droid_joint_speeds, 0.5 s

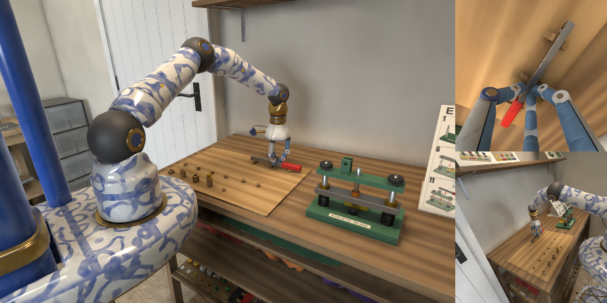R joints -24 60 -34 72 36 58 -28, 634 50 35, 0 1 -100, 98 21 0, 4, tips 0 -18 146, 6 3 146, -5 3 147. Torso joints 533. Base. Camera -104 -559 464, 59 72 -38, 76 -65 -6

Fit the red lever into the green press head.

[-0.01, -0.07, -0.02, -0.01, -0.04, 0.07, 0.03, 0.92, 0.000, 0.007, -0.005, -0.008, -0.005, -0.008, 0.009, -0.006, -0.009, 0.000, 0.000, 0.000, 0.000]
